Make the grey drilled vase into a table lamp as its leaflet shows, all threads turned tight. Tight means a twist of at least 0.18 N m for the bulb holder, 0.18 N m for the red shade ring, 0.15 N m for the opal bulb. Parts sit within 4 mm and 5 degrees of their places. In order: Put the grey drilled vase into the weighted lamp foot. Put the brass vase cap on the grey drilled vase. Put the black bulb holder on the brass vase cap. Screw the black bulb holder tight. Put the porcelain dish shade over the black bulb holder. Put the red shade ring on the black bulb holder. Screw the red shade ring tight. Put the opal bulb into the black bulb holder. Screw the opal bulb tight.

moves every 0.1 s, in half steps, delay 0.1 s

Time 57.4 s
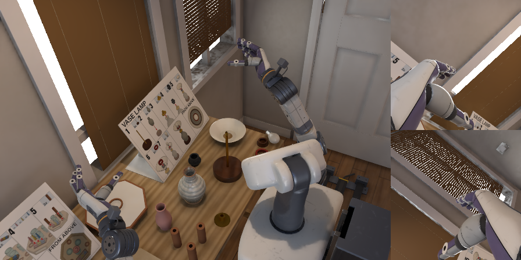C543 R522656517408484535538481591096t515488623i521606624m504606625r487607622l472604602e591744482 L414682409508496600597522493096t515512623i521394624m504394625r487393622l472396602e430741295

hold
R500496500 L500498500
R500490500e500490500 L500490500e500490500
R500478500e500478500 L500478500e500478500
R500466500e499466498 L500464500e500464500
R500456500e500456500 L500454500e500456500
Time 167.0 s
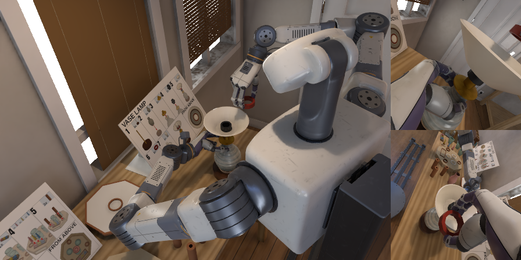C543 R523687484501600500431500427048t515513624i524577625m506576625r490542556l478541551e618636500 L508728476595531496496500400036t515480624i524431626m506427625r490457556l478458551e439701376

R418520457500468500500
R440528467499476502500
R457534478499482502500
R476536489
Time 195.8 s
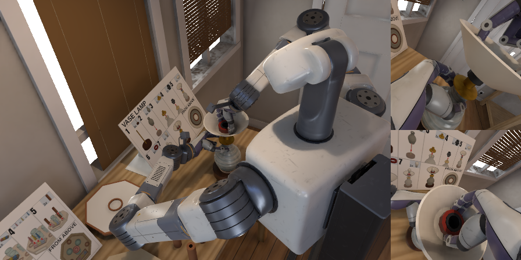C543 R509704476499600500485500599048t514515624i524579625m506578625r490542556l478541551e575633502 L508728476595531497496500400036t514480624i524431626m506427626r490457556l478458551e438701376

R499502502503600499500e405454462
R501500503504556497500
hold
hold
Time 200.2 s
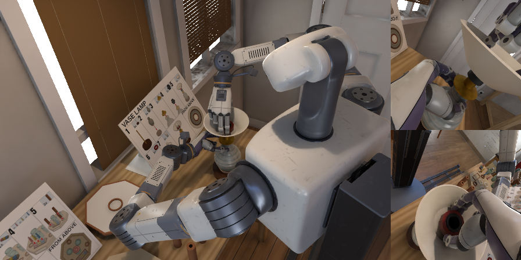C543 R509704476501600501456501410049t515515624i524579625m506578625r490540563l479539557e594646505 L508728476595531497496500400036t515480624i524431626m506427626r490457556l478458551e439701376

R500502500499618502500i499486498
R500502500501606503500r500500497l500500498e566450487
R500502500499592502500r500500497l500500498
R500502500499584502500l500500498
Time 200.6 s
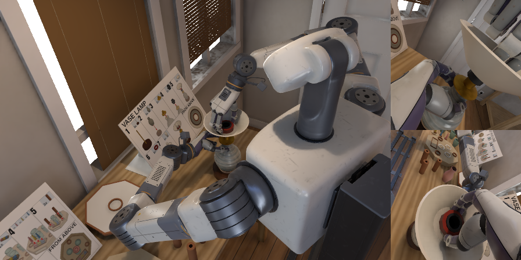C543 R509704476501600501410501457048t514514624i524578625m507578625r491540559l479540554e607639503 L508728476595531497496500400036t515480624i524431626m506427626r490457556l478458551e439701376

R500502500500578500500t503526495i498487498r500501497l500501498
R500502500500576500500e506488496
R500504500500576500500
R502504501500582500500t504526495r499501499l500501499
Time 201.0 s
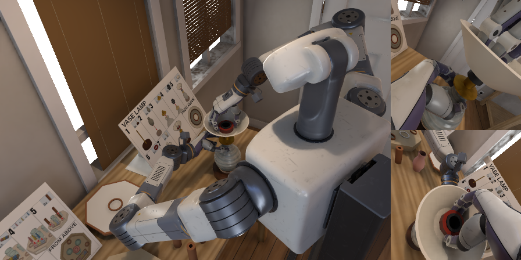C543 R509704476500600500400500505048t514515624i524578625m506578625r491541557l479541552e609635502 L508728476595531497496500400036t515480624i524431626m506427626r490457556l478458551e439701376

R502502501502588501500
R499502502502598501500
R499502502502608501500r500502499
R499502502500616500500e387504509
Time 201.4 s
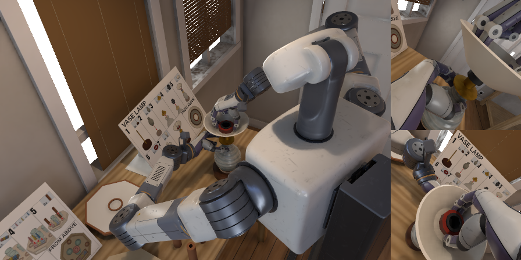C543 R509704476500600500422500563048t515515624i524578625m506578625r490543556l478541551e600637504 L508728476595531497496500400036t515480624i524431626m506427626r490457556l478458551e439701376

R499502502500614500500
R499502502501604498500e383502496
R500502500503586499500
R502502501502570496500
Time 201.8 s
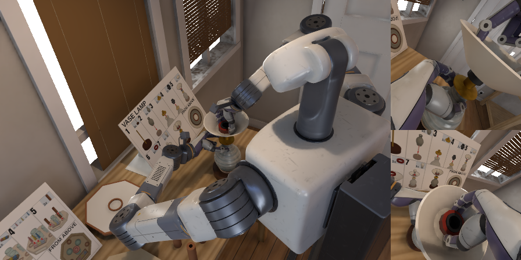C543 R509704476499600500474499597048t513515624i524578625m507578625r490543556l478541551e580638503 L508728476595531497496500400036t515480624i524431626m506427626r490457556l478458551e439701376

R502502501501562498500e433492484
R502502501501560498500t507525495e437466479
R504502502501562498500e440452476
R504502502501554498500t512525495m498486496e449456476
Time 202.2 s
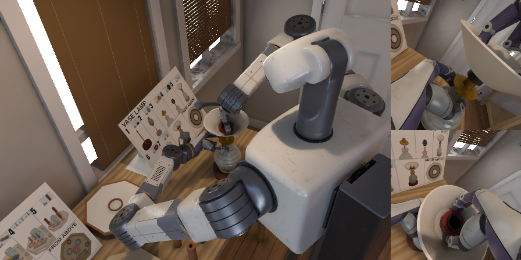C543 R509704476500600501512499599048t509515624i525577625m508579625r490543556l478541551e569634500 L508728476595531496496500400036t514479624i524430626m506427626r490457556l478458551e439701376

R504502502501534498500
R502502501500516500500t514526495
hold
hold
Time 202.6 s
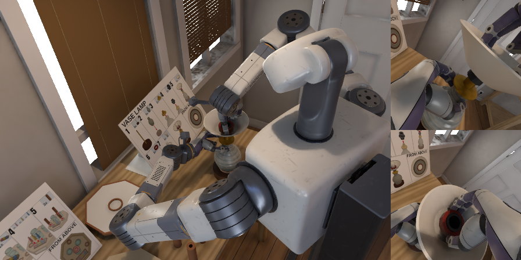C543 R509704476500600501522499598048t510515624i526577625m506578625r490543556l478541551e565630498 L508728476595531496496500400036t514479624i524430626m506427626r490457556l478458551e439701376

R500498500t512522496i497489498m499490498e495490496
Rt505509499i498495499m500496499e494480493
R499496502t499499500i500501500m500501500
Rt499497500i500503500m500503500e496480494
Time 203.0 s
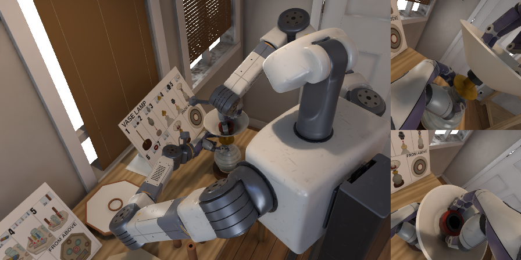C543 R509704476500600501522499598051t509513624i526579625m506579625r490543556l478541551e565628498 L508728476595531496496500400036t514479624i524430626m506427626r490457556l478458551e439701376

R502492501t500496500i500505500m500505500
R502486501t503494500i499507500m500507500r500498504l500499502
R502474501t504495500i499505500m500504500r500499503l501498505
R505464503499502502500t504498500i499502500r500498507l500499504
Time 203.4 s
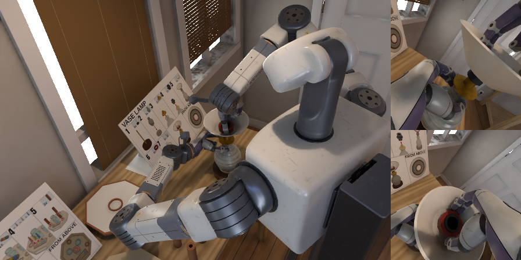C543 R509701476500600501523499597063t512507624i525585625m506585625r490542559l479540554e565625497 L508728476595531496496500400036t514479624i524431626m506427626r490457556l478458551e439701376

R520450509498506504500t503500500i499500500r500499504e535462496
R536444517499512506500r500500504l500500502e553440492
R555446528498520508500r500500502e575444496
R569456532499524513500t501501500r500500502
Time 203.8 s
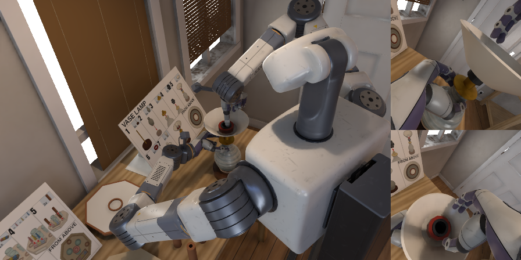C543 R516691480495600500532501595063t514508624i524585625m506585625r490541564l478540557e574616496 L508728476595531496496500400036t514479624i524430626m506427626r490457556l478458551e439701376

R579470539498530514500r500500502l500500502
R585484540499532515500r500500502
R586498543501534516500r500499501
R583512539503534517500r500499501e602524504
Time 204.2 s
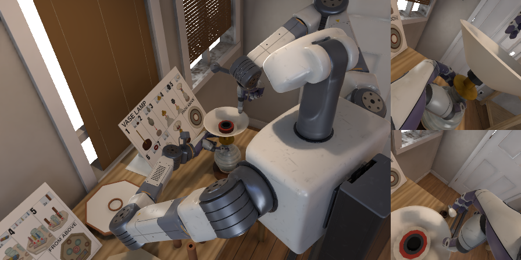C543 R532688487485599502550506586062t515508624i524585625m506585625r490541566l478540559e595617498 L508728476595531496496500400036t514479624i524430626m506427626r490457556l478458551e439701376

R578526537503534517500e592530501
R571540533503534517500l501499501e581540501
R567556532503534517500e576558503
R562566529506534516500e565564502
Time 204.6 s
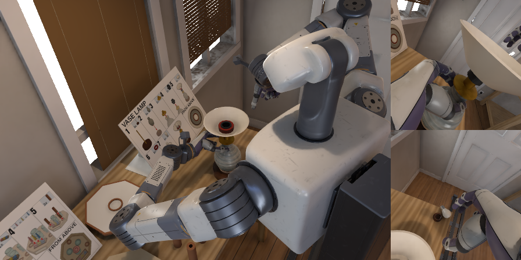C543 R543695493476597507565511576062t515508624i524585625m506585625r490540566l479539560e611625499 L508728476595531496496500400036t514479624i524430626m506427626r490457556l478458551e439701376

R552568522505528513500e548564501
R538562518504522511500e539576501
R529556514505518509500e541602502
R529558514505520509500e544624496
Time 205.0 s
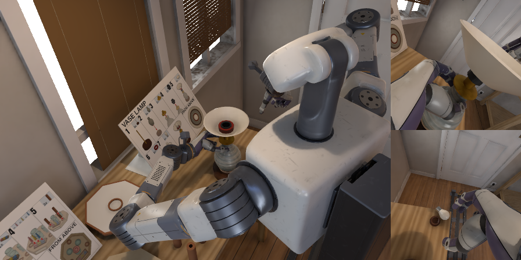C543 R551708497470594515576514564062t515508624i524585625m506585625r490540566l479539560e621639499 L508728476595531496496500400036t514479624i524430626m506427626r490457556l478458551e439701376

R530560512505520509500e544626486 Le499500497
R530562512506520507500e543616478
R528560511506518507500e538602471
R528564511506518507500e539596465
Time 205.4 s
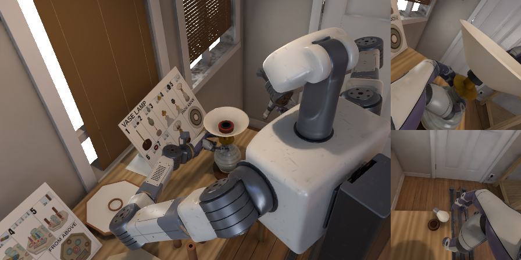C543 R557719500467592522583516554062t515508624i524585625m506585625r490540566l479539560e628661496 L508728476595531496496500400036t514479624i524430626m506427626r490457556l478458551e439701376

R528568511506520510500e539590459
R530570512506520510500e538586452
R532574513506522510500e536582446
R533584515507522508500e533586438
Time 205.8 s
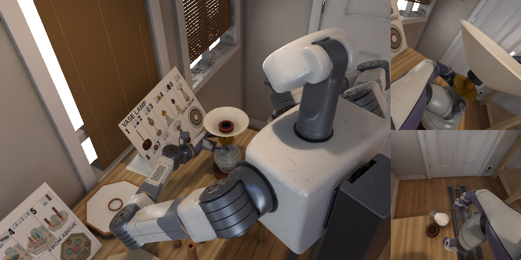C543 R562732503465589530588520543062t515508624i524585625m506585625r490540566l479539560e636677487 L508728476595531496496500400036t514479624i524430626m506427626r490457556l478458551e439701376

R532590517509524509500e527586433
R525586518508522506500e519576441
R516574517506516505500e509560453
R507552512505510504500e500540471
